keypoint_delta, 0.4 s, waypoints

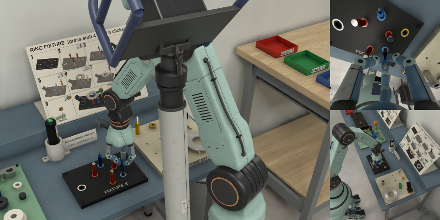R -127 918 1028, 0 100 0, 90 0 44, 8, tips 0 -11 146, 11 6 146, -10 6 146. Base. Camera 978, 1 57 82, 100 -2 0

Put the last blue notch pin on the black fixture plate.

R501502500506500503493500497t500515492i481489487m519489487 B500500500
